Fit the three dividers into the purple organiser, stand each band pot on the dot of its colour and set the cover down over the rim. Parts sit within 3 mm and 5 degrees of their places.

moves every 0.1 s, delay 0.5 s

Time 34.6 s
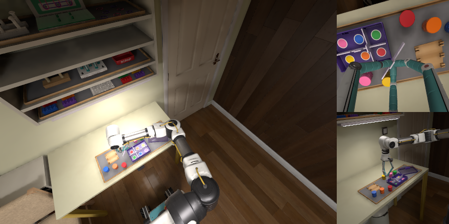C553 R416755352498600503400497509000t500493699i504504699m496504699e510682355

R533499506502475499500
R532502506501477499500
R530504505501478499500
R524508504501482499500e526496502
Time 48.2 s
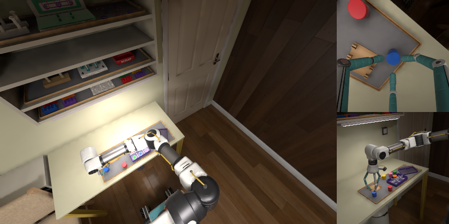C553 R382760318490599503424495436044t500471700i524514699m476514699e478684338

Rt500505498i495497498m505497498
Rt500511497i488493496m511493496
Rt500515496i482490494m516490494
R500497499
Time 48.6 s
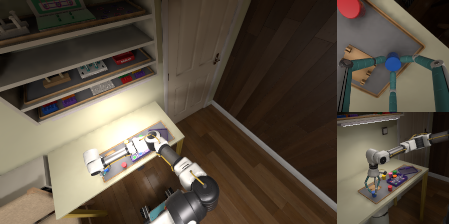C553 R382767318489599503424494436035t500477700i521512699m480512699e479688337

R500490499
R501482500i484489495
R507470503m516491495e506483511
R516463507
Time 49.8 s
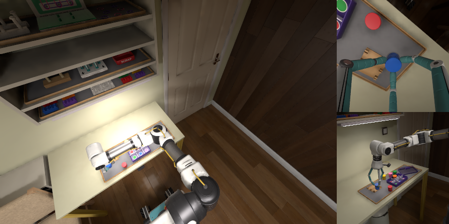C553 R397753326489599503424494436032t500479699i520512699m481512699e491681347

R560500531
R558502530
R553508527
R545513523
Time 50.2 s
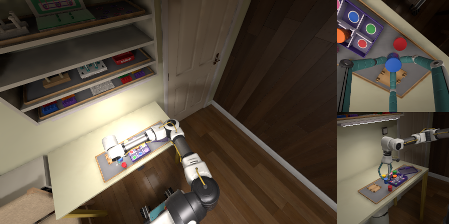C553 R417752337489599503424494436032t500479699i520512699m481512699e511681356

R531516515500499498500
R517516508
R507511502
Rt500512497i484488494m516491495
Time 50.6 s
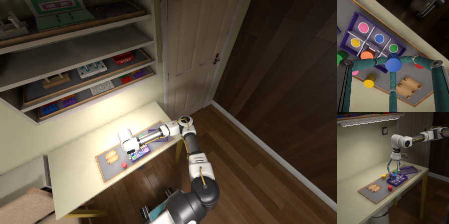C553 R433753345489599503424494436032t500479699i520512699m481512699e531680359

hold
hold
R499504499
R499510499500501501500
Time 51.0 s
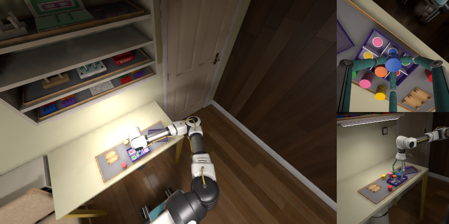C553 R441759349490599503424494435032t500479699i520512699m481512699e538682358

R499516499
R500518499
R500516499
R500512499t500510498i487492496m512493497
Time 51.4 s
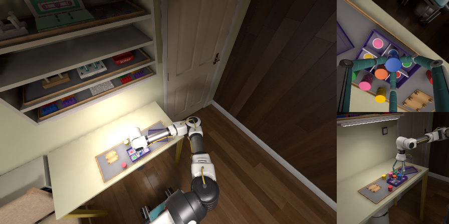C553 R441760350491600503424495435032t500478699i520511699m482512699e539682358

Rt500503499i496497499m504498499
R500501498t500499500i501500500m499500500
R500500498t500499500i501500500m499501500
Rt500498500i502501500m499501500
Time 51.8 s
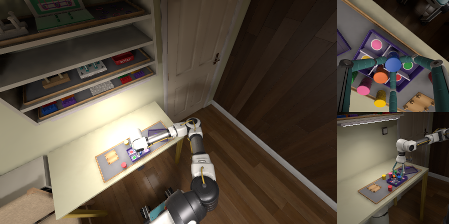C553 R441765350490599503424494436032t500478699i520511699m482512699e539685358

R500498498t500498500i502501500m498501500
R499496498t500497500i502501500
R499490498m498501500
R498485497500499500500m498501500
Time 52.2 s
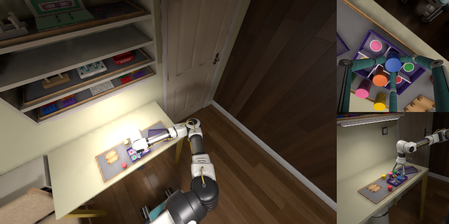C553 R441766350490599503424494436035t500476699i522512699m480512699e539686358

R490479490500497500500t500499500
R481477481501495500500m499500500e481489503
R469480471502492500500i501501500m499500500
R461487464502490499500
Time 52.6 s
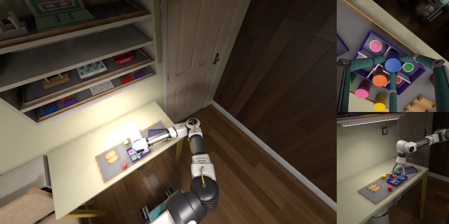C553 R441766350490599503424494436041t500473699i524513699m478514699e539685358

R455493459502488499500
R454497458502488499500
R457498460502489499500
R463498465502490500500
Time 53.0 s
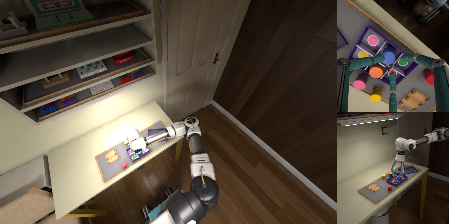C553 R434759344489599503428494431043t500472699i524514699m476514699e533683358

R472498474502492500500
R481499482
R489499490
R495499494500499500500
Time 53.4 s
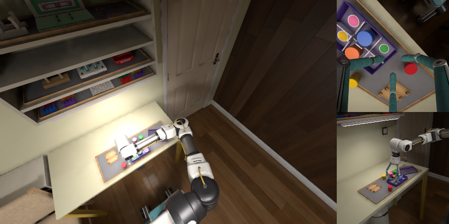C553 R422758332490599504436497423044t500472699i525514699m476514699e516683356

hold
hold
hold
R500504499
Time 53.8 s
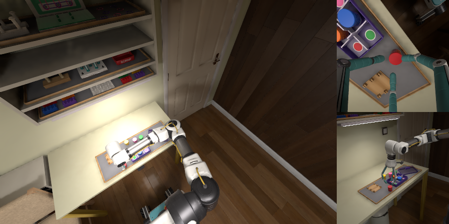C553 R414758326490599505442498419044t500472699i525514699m476514699e508684354

R500510499
R500519498
R500524498t500502500i498499500m502499500
R500523498500499500500t500504500i496498500m504498500e501509498
R500518498t500504500m504498500
R500510498t500504500i496498500m504498500
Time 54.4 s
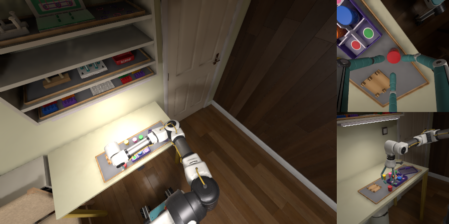C553 R414758326490599505442498418044t500472699i525514699m476514699e507684354

Rt500499500i501500500m503498500
Rt500503499i496498499m504497499
Rt500509498i490494497m510494497
R500499499t500513496i485491495m514492495
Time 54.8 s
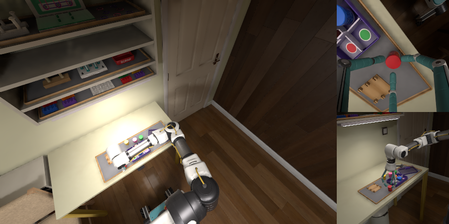C553 R414766325490599504443498418037t500475699i522513699m479513699e507687353

R500496499t500513496i484490495m516491494
R500490499t500510497i487492496m513492496
R500482502t500507498i490493497m510494497
R504474513500499500500
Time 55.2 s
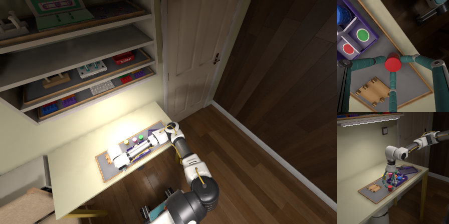C553 R414767325490599504443498418034t500476699i521512699m481511699e507688353

R508471528500498500500
R513476544500496499500
R516485554500495499500
R517494557500495499500
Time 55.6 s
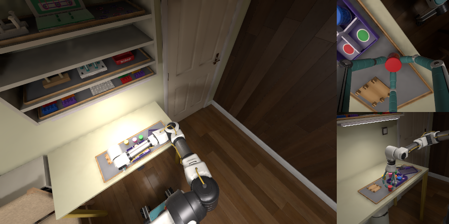C553 R414766325490599504443498418032t500478698i520512699m481511699e507687353

R516499553500495500500
R512502540
R508504526500498500500
R504504512
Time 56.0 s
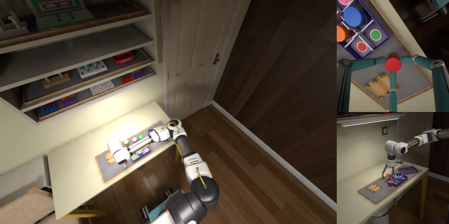C553 R417758335490599504445498416032t500477698i520512699m481511699e514681356

hold
hold
Ri490492497
hold
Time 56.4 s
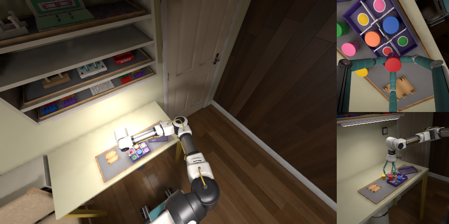C553 R422758351490599503450498414032t500477698i520512699m481511699e520680358

hold
R499504498
R499510498
R499516498
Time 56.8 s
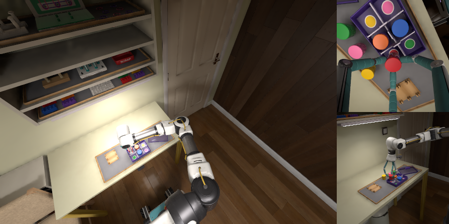C553 R422759353490600503450498413032t500477698i520512699m481511699e521680358

R499519498
R499516498
R499512499t500506499i492494498m507495498
Rt500502499i497498499m502498499
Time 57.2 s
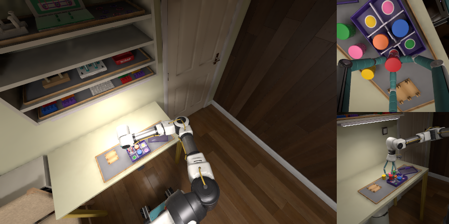C553 R422759353490600503450498413032t500477698i521512699m482511699e520680358

R500501499t500499500i501500500m499500500
Rt500499500i501501500m499501500e502496501
R500498498t500499500i502501500m499501500
R500497498t500498500m498501500
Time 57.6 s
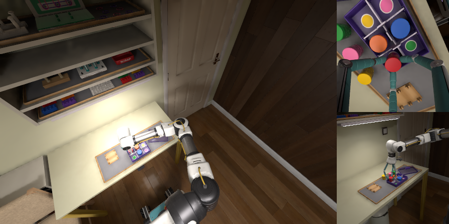C553 R422765353491600503450498413032t500477698i521512699m482511699e520683357

R500495498m499501500
R501488499500499500500i501501500m497501500
R502482501500498500500t500499500
R505479508502492500500m498501500
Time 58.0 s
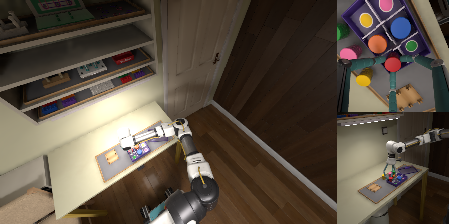C553 R422766353490600503450498413037t500475699i522513699m480512699e520683357

R509481515503486500500t500499501
R513486522504481499500t500499501
R515490526504479499500i501500500
R516494527505477499500
